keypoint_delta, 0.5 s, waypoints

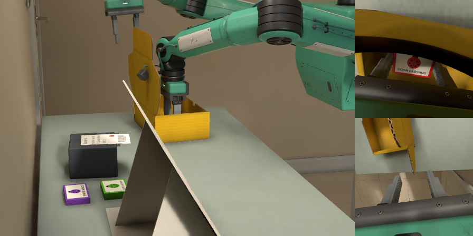R -152 245 1803, 9 99 -9, -95 6 -31, 49. L -15 456 1626, -1 100 0, -30 0 95, 74. Base. Camera 495, 0 26 96, 100 0 0

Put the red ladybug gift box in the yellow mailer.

R500499500 L501521499501501496498501504 B500500500
